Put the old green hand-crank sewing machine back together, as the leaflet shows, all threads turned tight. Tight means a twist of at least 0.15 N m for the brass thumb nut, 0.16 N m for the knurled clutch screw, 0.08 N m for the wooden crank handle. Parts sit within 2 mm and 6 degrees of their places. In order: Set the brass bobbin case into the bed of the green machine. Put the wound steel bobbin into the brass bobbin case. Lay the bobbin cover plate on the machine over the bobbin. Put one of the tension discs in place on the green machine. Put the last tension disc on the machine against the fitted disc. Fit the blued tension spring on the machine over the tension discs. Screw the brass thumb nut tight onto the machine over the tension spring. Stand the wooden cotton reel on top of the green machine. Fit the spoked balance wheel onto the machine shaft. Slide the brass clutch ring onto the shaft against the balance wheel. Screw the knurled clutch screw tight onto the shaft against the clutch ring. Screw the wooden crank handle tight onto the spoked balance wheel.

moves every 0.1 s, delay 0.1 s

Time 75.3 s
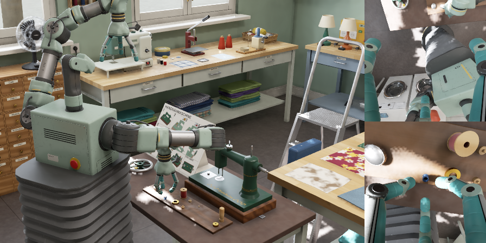C522 R480777730500600500534500406038t500473647i524514647m477514647e529695686 L433627749500600500588500453142t500582647i571459647m429459647e370599740

R499507499t500505500i496497500m505497500
R500516500t500506500i495497500
R499522499i495497500
R499521500t500505498i494497498m505497498
R499516500t500501500i498499500m501499500
R499511500
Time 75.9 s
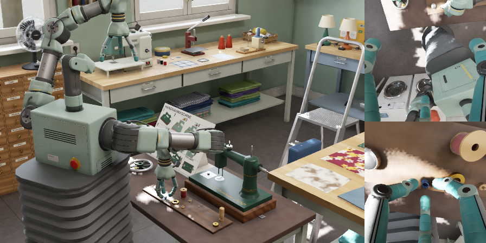C522 R480783730500600500534500406026t500479647i519511647m482511647e528700686 L433627750500600500588500453142t500582647i571459647m429459647e370599740

hold
hold
hold
hold
Rt500506500i495497500m505497500
hold
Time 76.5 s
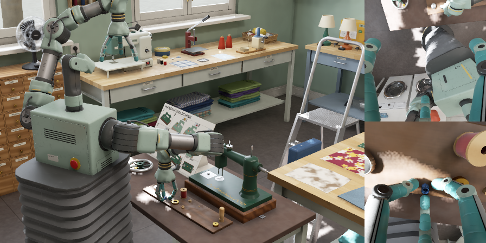C522 R480786730500600500534500406025t500479647i518510647m482510647e528702686 L433627749500600500588500453142t500582647i571459647m429459647e370599740

Rt500506499i495497499m506497499
Rt500506499i494497499m506497499
Rt500506500i495497500m505497500
R499499499m504498500
Rt500501499i497498498m503498498
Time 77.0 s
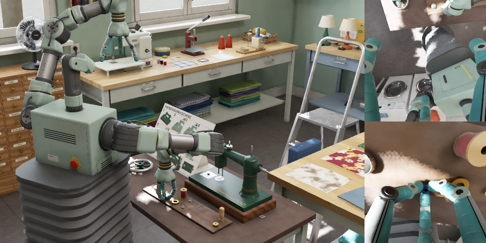C522 R480786730500600500534500406010t500488647i512507647m488507647e528702686 L433627750500600500588500453142t500582647i571459647m429459647e370599740

Rt500503497i494496496m506497496
hold
Ri495497497m505498497
R499496500
R499491500
R501482500501501500500
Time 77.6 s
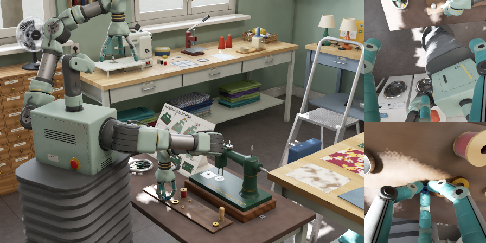C522 R480786730500600500534500406009t500487646i511506647m489506646e528702686 L433627750500600500588500453142t500582647i571459647m429459647e370599740

R505473501
R516464502500503500500
R530456505500504500500
R543450507500505500500
R550447509500505500500
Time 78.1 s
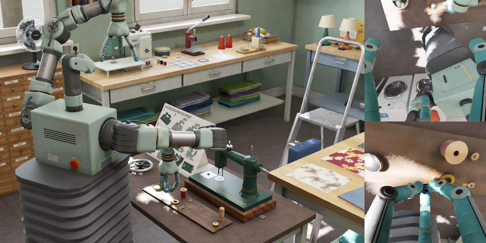C522 R485775731500600501532501405009t500487646i511506647m489506646e531694682 L433627750500600500588500453142t500582647i571459647m429459647e370599740

R552447509499504500500
R552447510499503500500
R552446510500503500500m504497498
R552446510500503500500
R552446509500503499500
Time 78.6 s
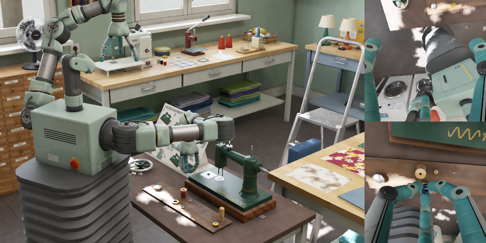C522 R508752735500600500526500403009t500487646i511506647m489506646e536678672 L433627749500600500588500453142t500582647i571459647m429459647e370599740

R552446509500503499500
R552446509500503499500
R552447510500503500500
R551448510500503500500
R551450511500504499500
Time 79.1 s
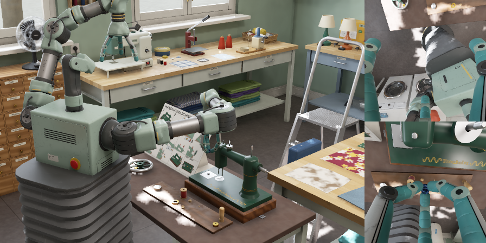C522 R532729739500600501521501402009t500487646i511506646m489506646e536666668 L433627749500600500588500453142t500582647i571459647m429459647e370599740

R546463512500504499500
R538482513500505499500
R526498511500505499500
R514503507
hold
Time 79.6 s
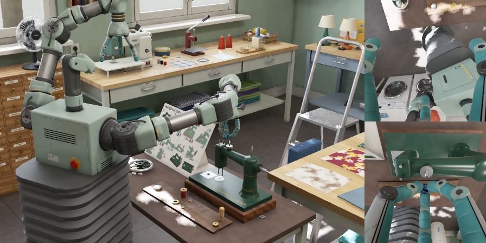C522 R551716744499600501515501401009t500487646i511506646m489506646e533659675 L433627750500600500588500453142t500582647i571459647m429459647e370599740

hold
hold
hold
hold
hold
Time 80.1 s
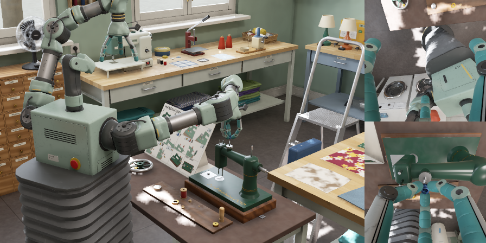C522 R553717745500600501514501401009t500487646i511506646m489506646e533660676 L433627749500600500588500453142t500582647i571459647m429459647e370599740

R497498500
hold
hold
hold
R498506499
R499514499
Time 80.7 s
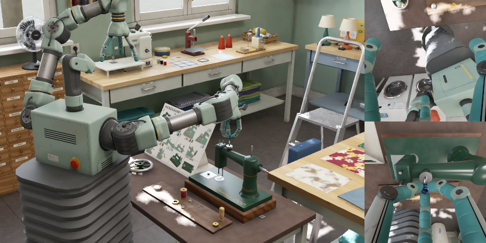C522 R553717745500600501514501401009t500487646i511506646m489506646e533660676 L433627750500600500588500453142t500582647i571459647m429459647e370599740

R499520499
R499519499
R499514499
R498509499
hold
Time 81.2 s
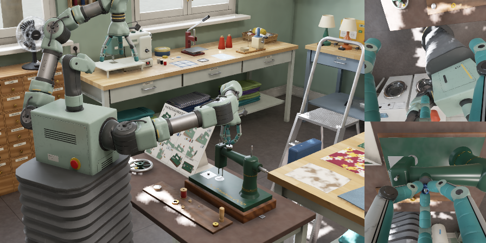C522 R553724745500600501514501401009t500487646i511506646m489506646e534664676 L433627750500600500588500453142t500582647i571459647m429459647e370599740

hold
hold
Ri496497498m503499499
Rt500501499i499499499m501500499
Rt500499500i501500500m499500500
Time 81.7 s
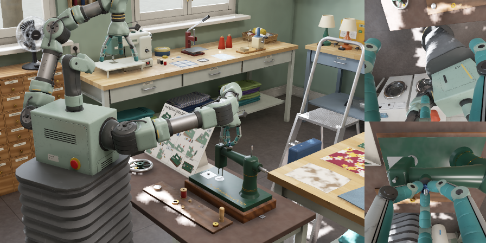C522 R553726745500600501514501401009t500487646i511506646m489506646e534664676 L433627749500600500588500453142t500582647i571459647m429459647e370599740

Rt500498500i502501500m498501500
Rt500496500i503502500m497501500
Rt500495500i504502500m496502500
Rt500494500i505503500m495503500
Rm496503500
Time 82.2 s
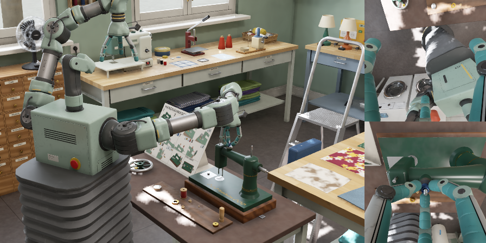C522 R553726745500600501514501401016t500483646i514508647m486507646e534664676 L433627749500600500588500453142t500582647i571459647m429459647e370599740

hold
hold
R499498499
R499493499
R499488499
R498480499
